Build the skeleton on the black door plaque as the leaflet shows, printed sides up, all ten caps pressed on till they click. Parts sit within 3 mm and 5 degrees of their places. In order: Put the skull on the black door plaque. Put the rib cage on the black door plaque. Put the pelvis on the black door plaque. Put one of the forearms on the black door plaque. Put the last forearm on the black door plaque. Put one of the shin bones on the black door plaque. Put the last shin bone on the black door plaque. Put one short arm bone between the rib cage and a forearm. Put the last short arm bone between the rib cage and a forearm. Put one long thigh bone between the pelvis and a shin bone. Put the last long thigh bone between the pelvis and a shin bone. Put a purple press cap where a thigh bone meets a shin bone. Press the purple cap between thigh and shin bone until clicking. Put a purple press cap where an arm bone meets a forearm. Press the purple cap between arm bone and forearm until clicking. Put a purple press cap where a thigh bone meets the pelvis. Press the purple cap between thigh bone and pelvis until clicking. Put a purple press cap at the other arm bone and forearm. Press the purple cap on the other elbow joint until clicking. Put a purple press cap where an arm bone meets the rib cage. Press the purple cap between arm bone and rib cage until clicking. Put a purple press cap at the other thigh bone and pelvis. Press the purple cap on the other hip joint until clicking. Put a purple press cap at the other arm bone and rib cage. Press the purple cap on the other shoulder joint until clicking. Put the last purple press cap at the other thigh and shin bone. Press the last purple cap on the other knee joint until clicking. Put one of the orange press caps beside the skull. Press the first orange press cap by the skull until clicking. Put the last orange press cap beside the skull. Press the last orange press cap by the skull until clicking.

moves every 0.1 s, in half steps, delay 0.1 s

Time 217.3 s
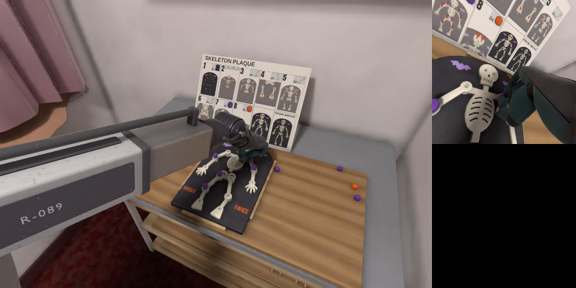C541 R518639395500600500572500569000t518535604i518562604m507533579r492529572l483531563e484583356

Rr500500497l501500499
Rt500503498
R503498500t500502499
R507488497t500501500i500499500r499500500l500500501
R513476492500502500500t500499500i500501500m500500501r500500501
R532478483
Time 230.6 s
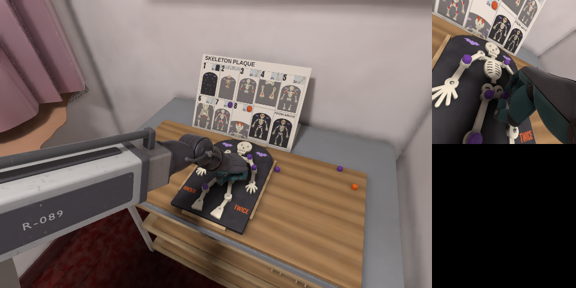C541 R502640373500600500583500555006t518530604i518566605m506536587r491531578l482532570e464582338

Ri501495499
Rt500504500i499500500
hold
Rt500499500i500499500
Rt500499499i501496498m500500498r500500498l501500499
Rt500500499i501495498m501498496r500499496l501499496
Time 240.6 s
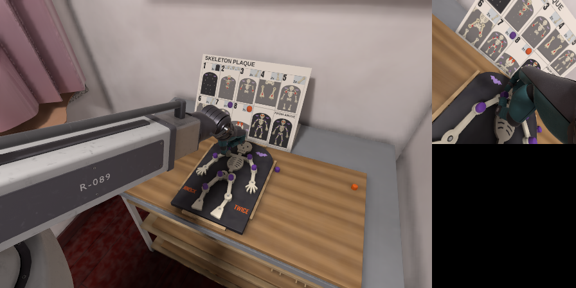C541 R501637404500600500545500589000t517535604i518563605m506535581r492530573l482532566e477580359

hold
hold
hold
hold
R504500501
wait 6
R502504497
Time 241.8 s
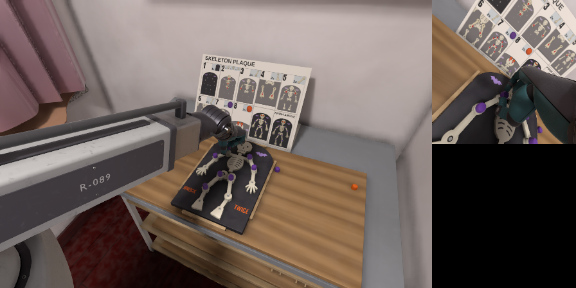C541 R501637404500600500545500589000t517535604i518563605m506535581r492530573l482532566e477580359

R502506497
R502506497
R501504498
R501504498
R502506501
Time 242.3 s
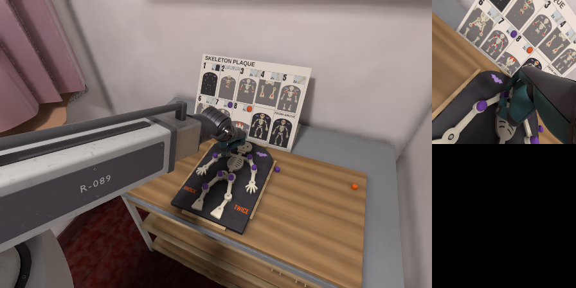C541 R501638404500600500545500589000t517535604i518563605m506535581r492530573l482532566e478581358

R503508500
R503508500
R501506498
R500506500
hold
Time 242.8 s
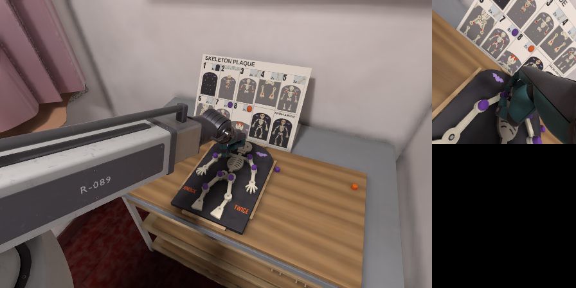C541 R501640404500600500545500589000t517535604i518563605m506535581r492530573l482532566e478582358

hold
R503500500
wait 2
Rt500501499i500499500
Ri500499500
Rt500499500i500501500r500500499
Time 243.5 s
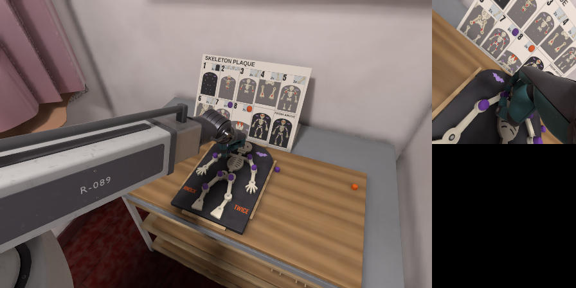C541 R501640404500600500545500589000t517535604i518563605m506535581r492530573l482532566e478582358

Rr500501500
Rt500499500i500501500r499500500
Rt500498501i500501500r500499500
Rt500498500i499502500r500499500
Rt500497500m500500501
Ri500501500m500501503r500501502l500500502
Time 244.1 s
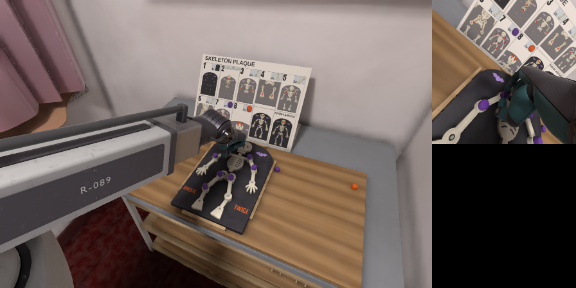C541 R501640404500600500545500589002t517533604i518565605m506535581r492530574l482532566e478582358

Rt500498500
Rm500501503r500501502l500501502
R502494501m500501503r500501502l500501502
R503488500l500501502
R500482497
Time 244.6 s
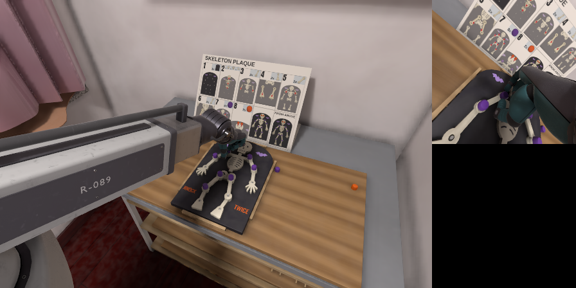C541 R501639404500600500545500589006t518530604i518566605m506536585r492531577l482532568e478582358

R497480493l500500501
R493486485l500500501
R492494477l500500501
R496504482l500500501
R500510493
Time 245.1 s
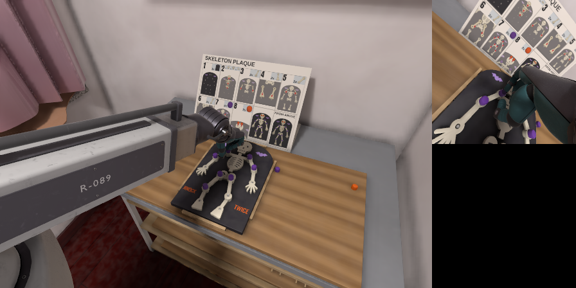C541 R499636400500600500545500589006t518530604i518566605m506536586r492531578l482532570e476579355

R503512500
R500512500
R501516498
R501520498i499501502
Ri499502504
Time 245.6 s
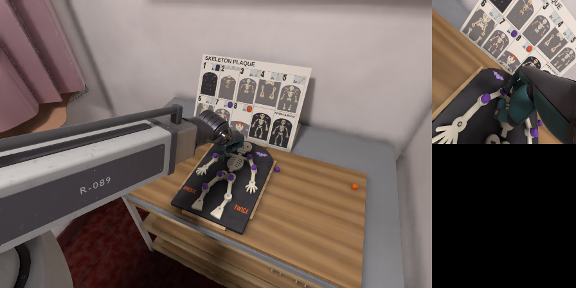C541 R499638400500600501545499589005t518530604i519564602m506536586r492531578l482532570e476580355

R501516498497500500500
Ri498504506
hold
Ri498505507
Ri498506507
Ri498507508
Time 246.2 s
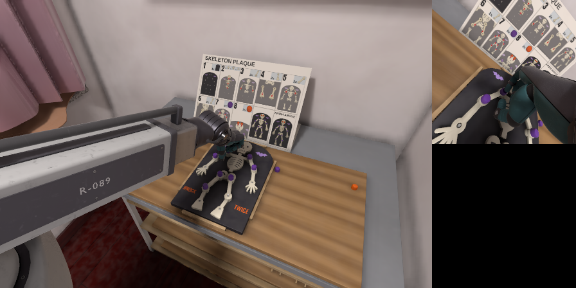C541 R500638400500600501545499589005t517530604i519563602m506536586r492531578l482532570e476581355

Ri498507507
Ri498508507
R502516497i498509507
R502504497
R503490500i497510507
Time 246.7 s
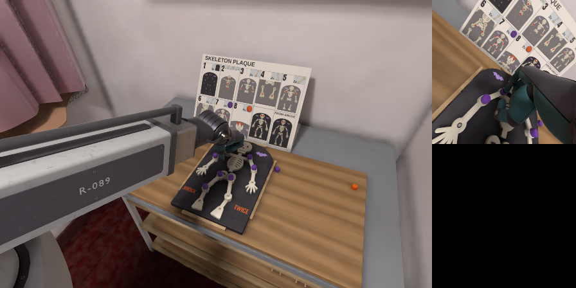C541 R499637400500600501545499589005t517530604i518563604m506536586r492531578l482532570e476581355

R506490512i497510506
R511498523i498508503
R510512520i501497497
R506522512i502493495
R504522505i501494495
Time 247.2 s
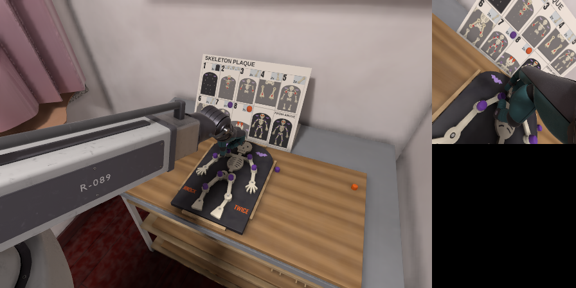C541 R501638404500600500545500589008t517530604i517569608m506536586r492531578l482532570e477581358

R502514501
hold
hold
Rt500499500i500498500
Rt500502500i501495499
hold
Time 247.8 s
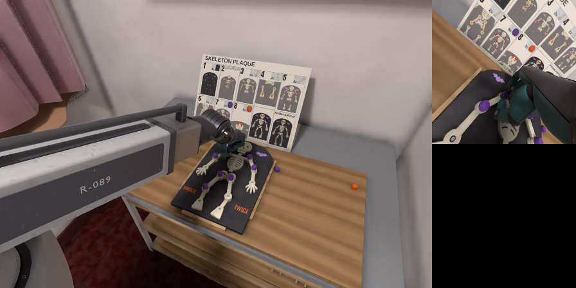C541 R501640404500600500545500589006t518530604i518566605m506536586r492531578l482532570e477582359

Rt500504500i501495499
Ri499500500
Rt500503500i500501500
hold
R503502500t500500499i501496498m500500499r500499499l501500500
Rt501500498i501495498m500498496r500499496l501499497
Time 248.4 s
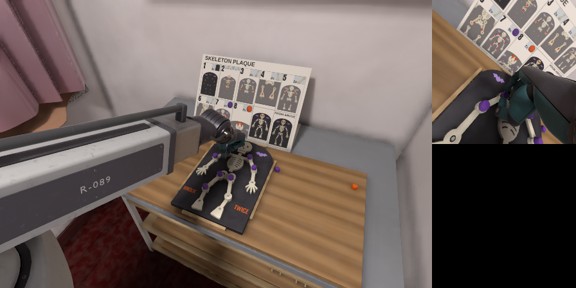C541 R501640404500600500545500589001t517534604i518563605m506536586r492531578l482532570e477582359

R502498501t500501498l501499496
Rt500502499m500498496r500499496l501499496
R501496498m500498496r500499496l501499496
R501494498t500502499i500496498m500499496r500499496l501500497
Rm500499496r500499496l501500497
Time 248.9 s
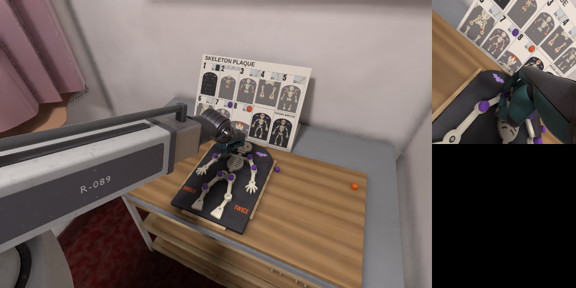C541 R501640404500600500545500589000t518534603i519562604m507533580r492530573l483531564e477582359

Rt500502499m500500497r500499496
Rm500500497
Rt500502499r500500497
R503498500i500497499m500500499r500500498
R507488497t500500499i500499500m500500501r500500499
R515478496t500499500i500501500r500500501
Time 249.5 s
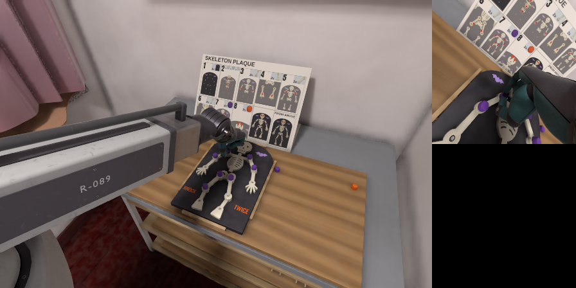C541 R501639404500600500545500589000t518535604i519560604m507533576r492529569l483531561e477582359

R535478486
R559486476t500495501i499505501m500501504r500501503l500500504
R587492464t500494500i499506501m500502507r499502505l499501506
R610498453t500495500m500502507
R621510449r499501503l500501505
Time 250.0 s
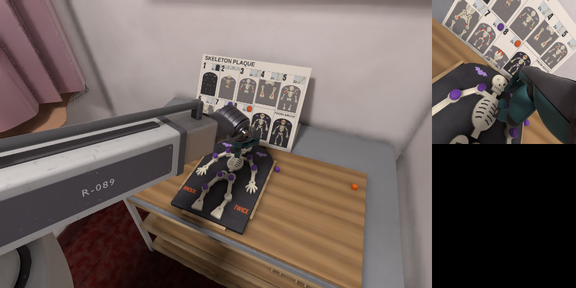C541 R515635398500600500545500589005t518530604i518565605m507534582r492530574l482531566e487578355

R617524451i500501500m500501503r500501502
R596534458r500500502
R572534468m499501502l500501502
R544524480
R521514491
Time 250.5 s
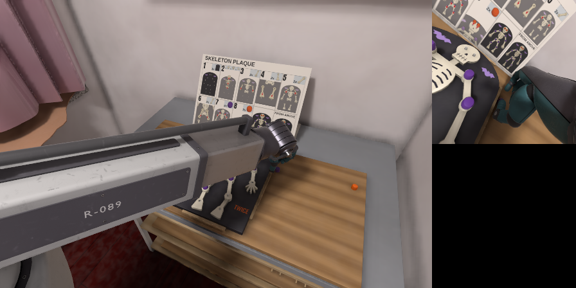C541 R540641387500600500545500589008t518528604i518567605m506536586r491531578l482532570e511584347

R510506497
hold
hold
R500500500
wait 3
R498510499
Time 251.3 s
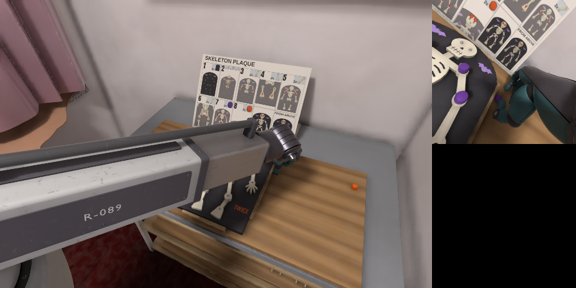C541 R542642386500600500545500589008t518528604i518567605m506536587r491531578l482532570e513585346

R497522500
R497526500
R500524500t500501500i500499500
R501520498t499505501i500496500
R503514500
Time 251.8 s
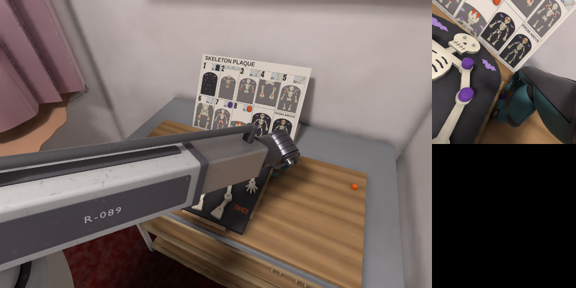C541 R541648386500600500545500589008t518529604i518567605m506536586r491531578l482532570e513590346

R500508500t500504500i501496500
Ri500496500
Rt500501500
Rt500502500i500496500
Rt500503500
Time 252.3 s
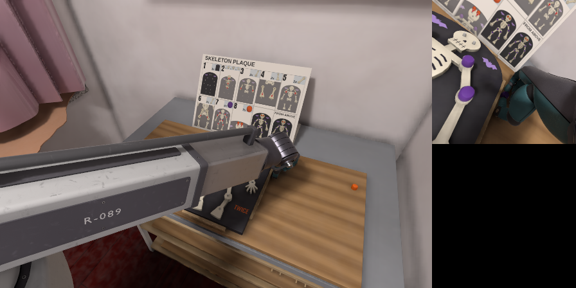C541 R541648386500600501545499589002t518534604i518564604m506536586r491531578l482532570e513590346

hold
Rt500499500i500500501
Rt500499499i500499500m500500499r500500498l501500499
R500506497m501499497r500499497l501500498
R501500498i500498500m501499496r500499496l501499498
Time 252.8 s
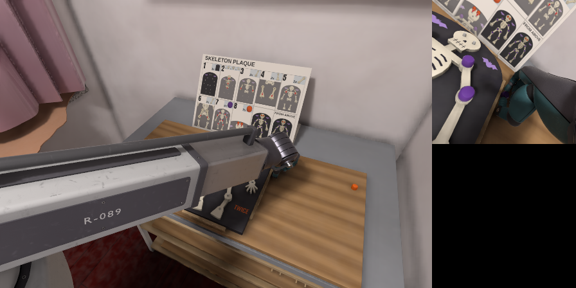C541 R541648386500600501545499589001t517534604i518565604m506536586r491531578l482532570e513591346

R501492498r500499496l501499498
R501482498m500499498
R500470500t500501500
R497460498m500499499r500500498
R492454494500494500500
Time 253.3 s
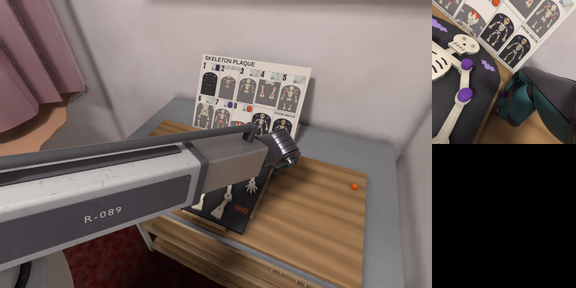C541 R541645386500600500545500589000t517534604i518563605m507535582r492530574l482531567e513587346

R476460483500482500500
R458470470500468500500l501501500
R435480456499452502500
R418488446499440502500
R408496436500432503500
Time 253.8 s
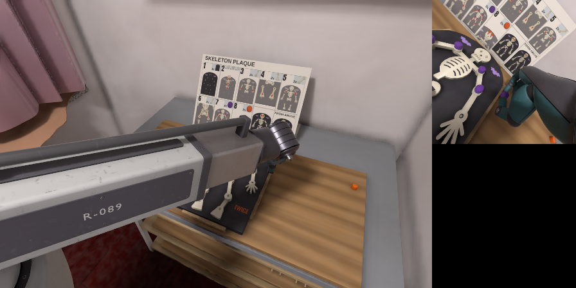C541 R532635380501600500525500597000t517534604i518564605m507534581r492530574l483531566e508579339

R403498433500430503500
R403498433500430503500
R408500439499434504500
R425508451498444503500
R444512462498458503500
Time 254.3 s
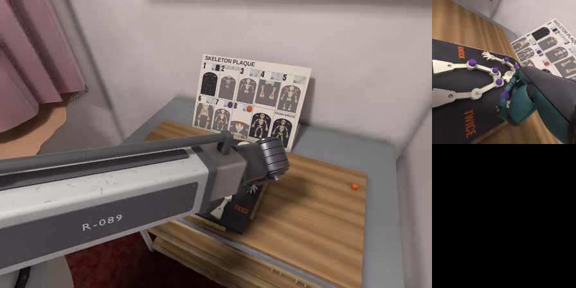C541 R507634363501600501465500594000t517534604i518564605m507534581r492530574l483532566e499578326

R466512476498474503500
R487510488499486502500
R497506498
R500504500
hold
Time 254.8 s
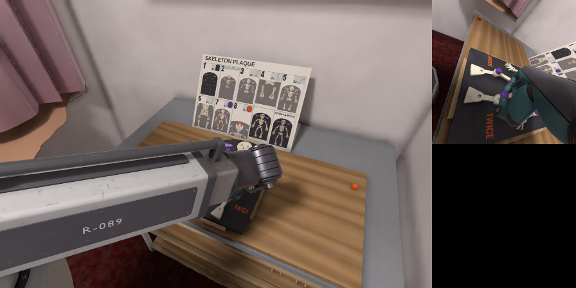C541 R499637358501600500445500584000t517534604i518564605m507534581r492530574l483532566e496579325

hold
hold
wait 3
R504502498
R505506496499500502500
R504506498
